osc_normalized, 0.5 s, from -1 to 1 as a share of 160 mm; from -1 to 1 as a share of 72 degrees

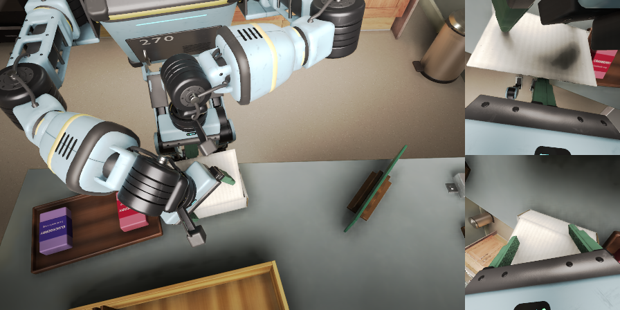R 607 9 877, -20 41 -89, 38 -80 -45, 100. L 509 -14 891, 8 -9 -99, 2 -100 9, 0. Base. Camera 870 4 1467, -51 10 -85, 22 98 -1

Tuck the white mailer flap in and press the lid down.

[-0.004, 0.003, -0.066, 0.000, 0.000, 0.000, -0.81, -0.023, 0.001, -0.017, 0.005, -0.263, 0.001, 1.00, 0.000, 0.000, 0.000]
